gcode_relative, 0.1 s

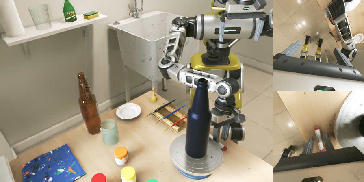R 578 -78 783, 19 -3 -98, 58 -80 14, 34. L 403 -26 1116, 0 0 -100, 0 -100 0, 110. Camera 1217 -258 1430, -82 -16 -55, -14 99 -8

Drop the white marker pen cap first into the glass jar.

T1 G91 G1 X0.6 Y0.0 Z-2.9
